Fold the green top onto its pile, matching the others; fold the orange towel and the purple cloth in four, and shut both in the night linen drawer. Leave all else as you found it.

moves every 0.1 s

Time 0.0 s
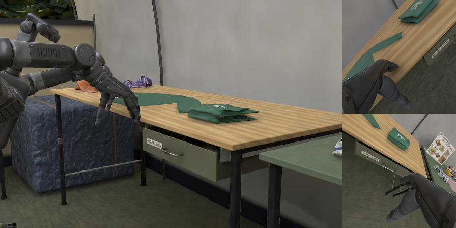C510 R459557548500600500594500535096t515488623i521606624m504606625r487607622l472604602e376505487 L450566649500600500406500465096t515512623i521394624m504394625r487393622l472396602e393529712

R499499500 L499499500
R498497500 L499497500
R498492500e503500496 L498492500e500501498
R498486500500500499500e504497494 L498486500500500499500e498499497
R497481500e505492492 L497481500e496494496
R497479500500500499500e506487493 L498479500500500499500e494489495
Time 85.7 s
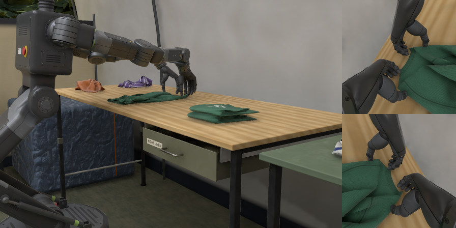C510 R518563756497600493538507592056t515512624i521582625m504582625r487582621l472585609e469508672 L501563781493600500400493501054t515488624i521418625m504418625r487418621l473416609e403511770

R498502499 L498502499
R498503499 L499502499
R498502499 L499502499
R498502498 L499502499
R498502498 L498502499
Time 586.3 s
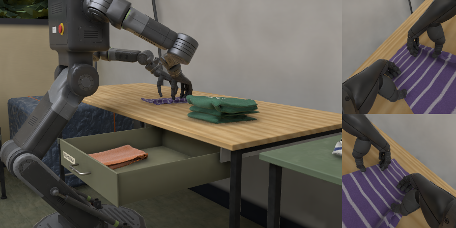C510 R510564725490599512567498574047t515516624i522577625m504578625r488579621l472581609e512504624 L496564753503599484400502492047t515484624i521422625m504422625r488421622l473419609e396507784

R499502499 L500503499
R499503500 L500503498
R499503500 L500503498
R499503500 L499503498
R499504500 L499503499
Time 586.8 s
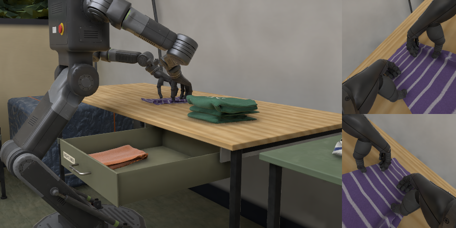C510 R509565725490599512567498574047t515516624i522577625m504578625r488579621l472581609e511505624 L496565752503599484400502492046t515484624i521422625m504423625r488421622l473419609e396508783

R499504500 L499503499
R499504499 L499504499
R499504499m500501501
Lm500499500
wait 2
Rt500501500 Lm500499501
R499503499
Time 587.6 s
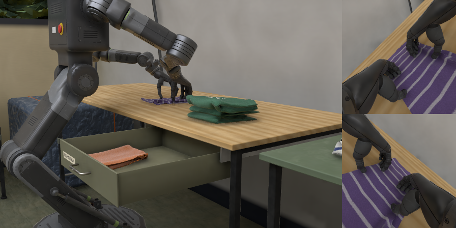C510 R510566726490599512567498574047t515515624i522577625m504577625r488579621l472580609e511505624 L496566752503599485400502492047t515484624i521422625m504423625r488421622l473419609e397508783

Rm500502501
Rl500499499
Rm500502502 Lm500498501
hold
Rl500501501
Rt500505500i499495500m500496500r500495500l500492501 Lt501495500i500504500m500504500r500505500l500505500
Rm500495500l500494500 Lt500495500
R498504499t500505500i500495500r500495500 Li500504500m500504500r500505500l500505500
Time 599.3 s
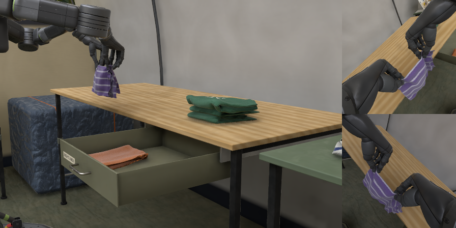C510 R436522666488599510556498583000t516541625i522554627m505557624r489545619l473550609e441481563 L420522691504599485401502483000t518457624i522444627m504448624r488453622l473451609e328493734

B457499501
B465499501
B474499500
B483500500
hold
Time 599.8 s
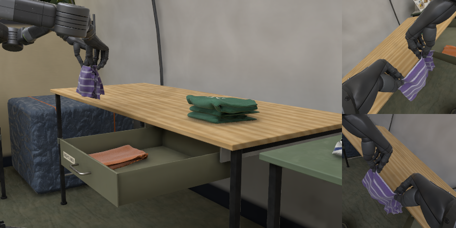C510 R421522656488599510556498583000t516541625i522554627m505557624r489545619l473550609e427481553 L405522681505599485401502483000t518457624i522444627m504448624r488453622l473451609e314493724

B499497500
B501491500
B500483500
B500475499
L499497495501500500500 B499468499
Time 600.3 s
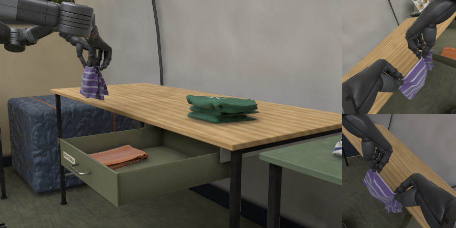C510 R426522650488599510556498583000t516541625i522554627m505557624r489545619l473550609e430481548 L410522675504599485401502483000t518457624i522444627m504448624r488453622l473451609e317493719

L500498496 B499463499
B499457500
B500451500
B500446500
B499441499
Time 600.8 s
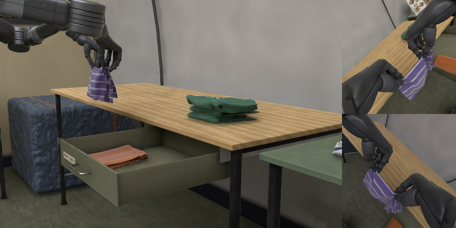C510 R438522632488599510556499583000t516541625i522554627m505557624r489545619l473550609e442481528 L422522656504599485401502483000t518457624i522444627m504448624r488453622l473451609e330493699

B499438499
B499435499
B500433499
B499431499
B499430499
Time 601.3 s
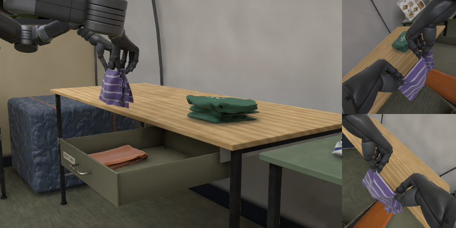C510 R458522598488599510556498583000t516541625i522554627m505557624r489545619l473550609e460481498 L443522623504599485401502484000t518457624i522444627m504448624r488453622l473451609e349493670

B499431499
B500432499
B500434499
B499436499
B499439499
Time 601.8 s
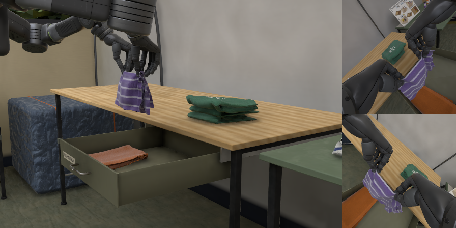C510 R477522568488599510557498582000t516541625i522554627m505557624r489545619l473550609e479481467 L462522592504599485401502484000t518457624i522444627m504448624r488453622l473451609e368493639

B499443499
B500448499
B500453499
B500458500
B499465500
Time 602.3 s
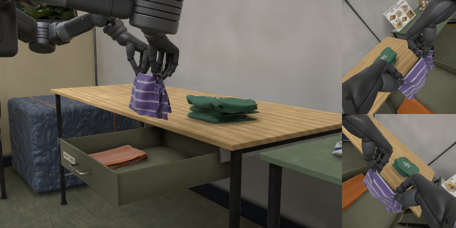C510 R490522547488599510557498582000t516541625i522554627m505557624r489545619l473550609e493481444 L474522572504599485401502484000t518457624i522444627m504448624r488453622l473451609e382493616

B499472500
B500479499
B500485500
B500493500
hold
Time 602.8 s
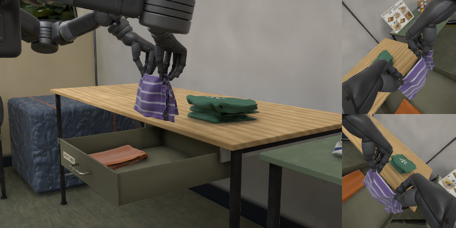C510 R495522538488599510557498582000t516541625i522554627m505557624r489545619l473550609e498481435 L480522563504599485401502484000t518457624i522444627m504448624r488453622l473451609e388493608

hold
hold
hold
hold
hold
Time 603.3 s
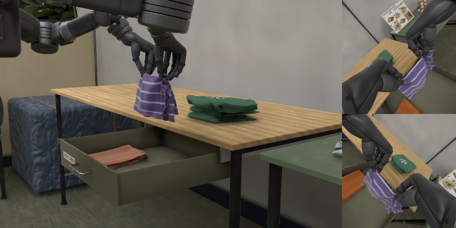C510 R495522539488599510557498582000t516541625i522554627m505557624r489545619l473550609e498481435 L479522563504599485401502484000t518457624i522444627m504448624r488453622l473451609e388493608

hold
hold
hold
hold
hold
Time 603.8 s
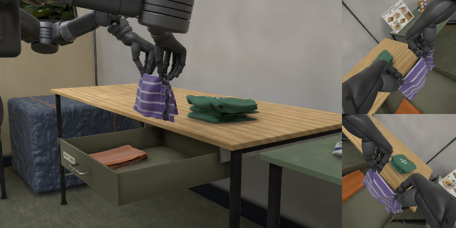C510 R495522539488599510557498582000t516541625i522554627m505557624r489545619l473550609e498481435 L479522563504599485401502484000t518457624i522444627m504448624r488453622l473451609e388493608

hold
hold
hold
hold
hold
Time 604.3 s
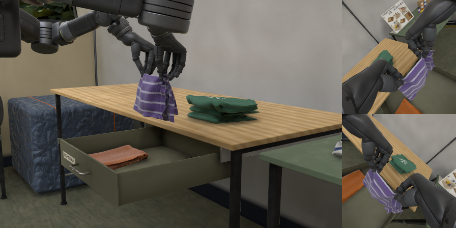C510 R495522539488599510557498582000t516541625i522554627m505557624r489545619l473550609e498481435 L480522563504599485401502484000t518457624i522444627m504448624r488453622l473451609e388493608

R499502500e499509501 L499502500e500507498
R499508500e497525502 L499509500e501520496
R499518499e497539503 L499518499e502533494
R500525499e496547503 L499525499e503540494
R500527500e496547503 L500527500e502541494
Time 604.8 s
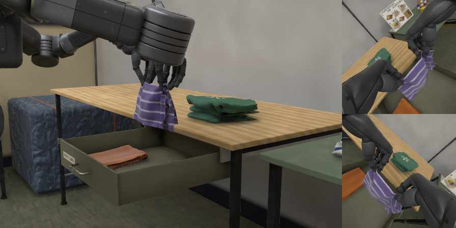C510 R495531539488599510557498582000t516541625i522554627m505557625r489545619l473550609e497495436 L480531563504599485401502484000t518457624i522444627m504448624r488453622l473451609e388505606

R499525500500500500500e497542504 L499525500e502537495
R499520499e499536504 L499520500500500500500e503532497
R499520499e499536504 L499520499e504531498
R499519499e499536504 L499519499e505532498
R499518500e499536505 L499518500e505532497
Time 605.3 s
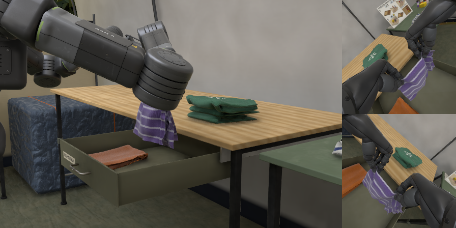C510 R495543539488599510557499582000t516541625i522554627m505557625r489545619l473550609e496516438 L480543563504599485401501484000t518457624i522444627m504448624r488453622l473451609e390523604

R499512500e500534507 L499512500e507530498
Re499525507 Le507521497
R499499499
hold
hold
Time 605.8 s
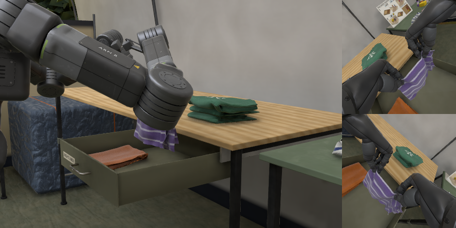C510 R495544539488599510557498582000t516541625i522554627m505557625r489545619l473550609e496525440 L479545563504599485401502484000t518457624i522444627m504448624r488453622l473451609e392532603

L499500500
hold
hold
hold
hold
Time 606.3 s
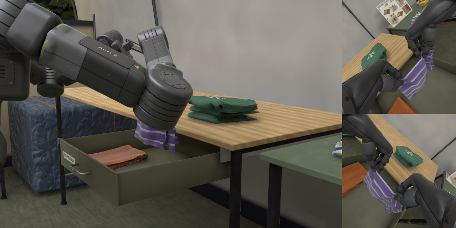C510 R495545539488599510557499582000t516541625i522554627m505557625r489545619l473550609e496525440 L480545563504599485401501484000t518457624i522444627m504448624r488453622l473451609e392532603

hold
hold
R493502494499500502500 L492502494499500502500
R487506488498500504500 L486505488498500504500
R483507485497500505500 L483507485497500505500
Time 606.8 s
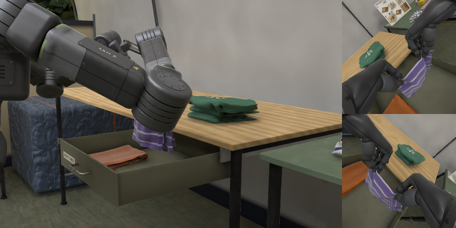C510 R492546537485599509557501582000t516541625i522554627m505557625r489545619l473550609e495526439 L477546561501599483401499484000t518457624i522444627m504448624r488453622l473451609e391532603

R483507485497499505500 L483507485497499505500
R483507486497499505500 L483507485497499505500
R483508486496500505500 L483507485497500505500
R484508486496500505500 L483507485496500505500
R483507487497500505500 L483508486496500505500
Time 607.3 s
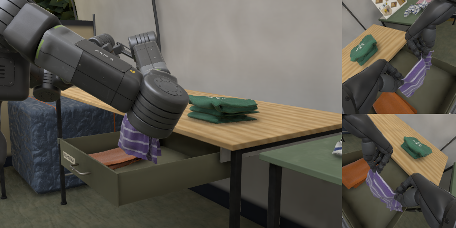C510 R484550529477597503556511582000t516541625i522554627m505557624r489545619l473550609e494528434 L468550553493597478402489484000t518457624i522444627m504448624r488453622l473451609e389535601

R483508488497500505500 L483508487497500505500
R483509489497500505500 L483509489497500506500
R484510490496499506500 L483510490497500506500
R484510490496499506500 L484510490497500505500
R484510490497500505500 L484510490497500505500
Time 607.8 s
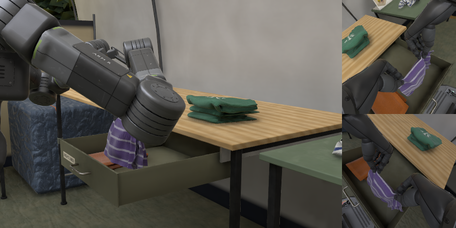C510 R475555523467594497554521581000t516541625i522554627m505557624r489545619l473550609e491530431 L460555547484595472404479485000t518456624i522444627m504448624r488453622l473451609e387539600

R483510489497500505500 L484509490496500505500
R483510489497500505500 L483510490496500505500
R483510490496500505500 L483510490497500505500
R483511490496500506500 L482511490497500506500
R482512489496500506500 L482512489496500506500
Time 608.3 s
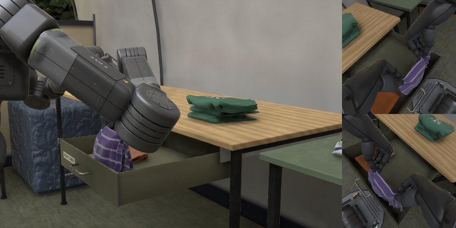C510 R466562517458590491552532579000t516541625i522554627m505557624r489545619l473550609e489533428 L450561541474590466406468486000t518456624i522444627m504448624r488453622l473451609e382542598

R481513488496500506500 L481513488496500506500
R482513489496500506500 L482513489496500506500
R490513494497500505500 L489514494497500506500
R498513498498500504500 L498513499498500504500
R501509500 L501508501498500502500
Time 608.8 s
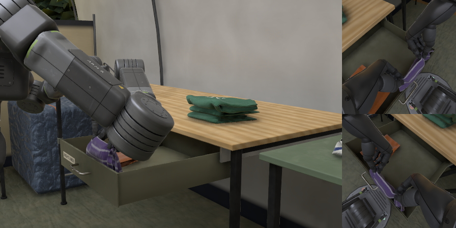C510 R460568513450586486549540577000t516541625i522554627m505557624r489545619l473550609e486536425 L444568537467586461409459488000t518456624i522444627m504448624r488453622l473451609e378545596

R501503500499500501500 L501503500499500501500
hold
hold
hold
hold
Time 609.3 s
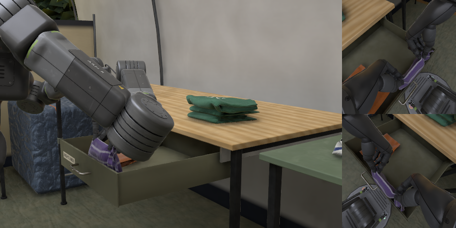C510 R460569513449585486548542577000t516541625i522554627m505557624r489545619l473550609e486536425 L445569537466585460410458489000t518456624i522444627m504448624r488453622l473451609e378545596

L499499501
R499499501
hold
hold
R500499500
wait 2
R503500502 L504500503
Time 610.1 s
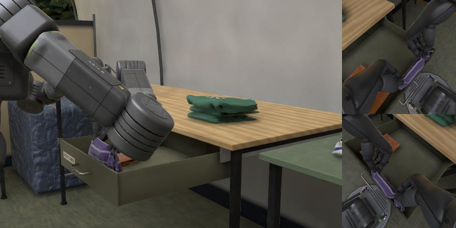C510 R460569514450585486548542577000t516541625i522554627m505557624r489545619l473550609e486536426 L444569538466585460410458488000t518456624i522444627m504448624r488453622l473451609e378545596

R507501505 L508502505
R509502506 L510502506
R509502506 L509502505
R509502506 L509502506
R509502506 L509503506
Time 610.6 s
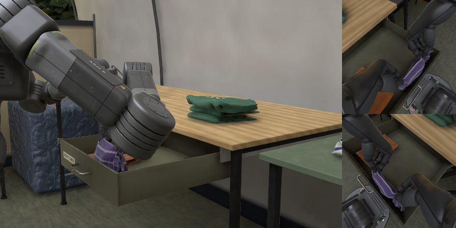C510 R465570517449585486548542577000t516541625i522554627m505557624r489545619l473550609e487536428 L449570541466585460410458489000t518456624i522444627m504448624r488453622l473451609e380545596

R509502506 L509503506
R509502505 L509502505
R509502505 L509502505
R508502505 L509502506
R508503506 L509503506
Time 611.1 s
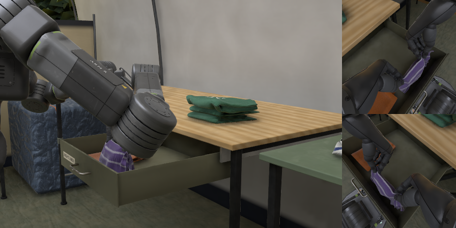C510 R470572520449585486548542577000t516541625i522554627m505557624r489545619l473550609e487536430 L454572544466585460410458489000t518456624i522444627m504448624r488453622l473451609e382544596

R508505506 L508505505
R509506505 L508506505
R509506505 L508506506
R508506505 L508506506
R508506505 L508506505
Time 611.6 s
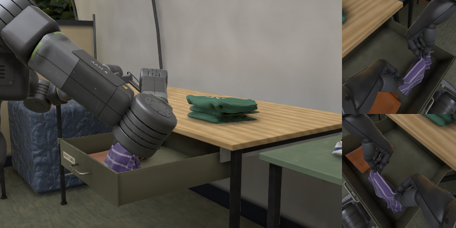C510 R474575523449585486548542577000t516541625i522554627m505557624r489545619l473550609e487537432 L459575547466585460410458489000t518456624i522444627m504448624r488453622l473451609e384544595

R508506505 L508506505
R508505506 L508505505
R508506505 L508505505
R508505505 L508506505
R508506505 L508506506
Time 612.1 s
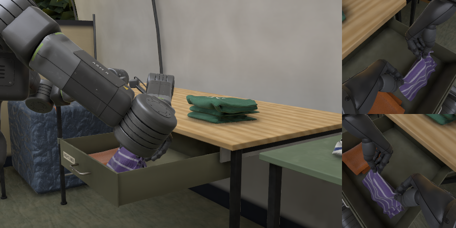C510 R479579525449585485548542577000t516541625i522554627m505557624r489545619l473550609e487538435 L463579550466585460410458489000t518456624i522444627m504448624r488453622l473451609e386544595

R508506506 L508506506
R508506506 L508506505
R508506505 L508507505
R508507505 L508507505
R508507505 L509507505
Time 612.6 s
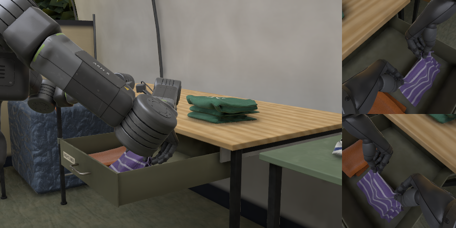C510 R483582529449585485548542577000t516541625i522554627m505557624r489545619l473550609e487538438 L468583553466585460410458489000t518456624i522444627m504448624r488453622l473451609e388544594

R509507505 L509507506
R508507505 L508506506
R508507506 L508506505
R508507506 L508507505
R509506505 L508507505
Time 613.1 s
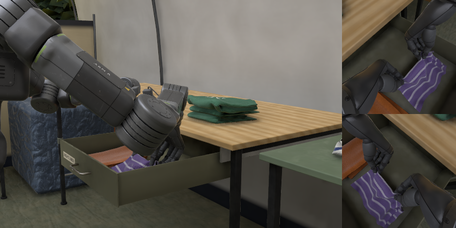C510 R488587532449585485548542577000t516541625i522554627m505557624r489545619l473550609e487539442 L473587556466585460410458489000t518456624i522444627m504448624r488453622l473451609e391544592

R509506505 L508507506
R508506505 L508507505
R508507505 L508507505
R508507505 L509506506
R508506505 L508506506
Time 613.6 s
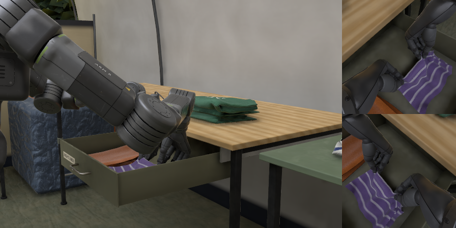C510 R492590534449585485548542577000t516541625i522554627m505557624r489545619l473550609e487539446 L477590558466585460410458489000t518456624i522444627m504448624r488453622l473451609e395544591

R504504503
R501501501 L501501500
hold
hold
L499499500
R502500500 L501500501
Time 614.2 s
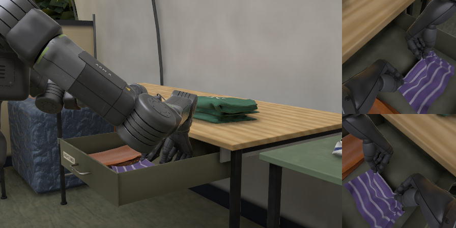C510 R494592535450585486548542577000t516541625i522554627m505557624r489545619l473550609e487539447 L479592559466585460410458488000t518456624i522444627m504448624r488453622l473451609e396544590

R504501502 L504501503
R506502504 L506502504
R507502505 L506502504
R506501503 L505502503
R503500501
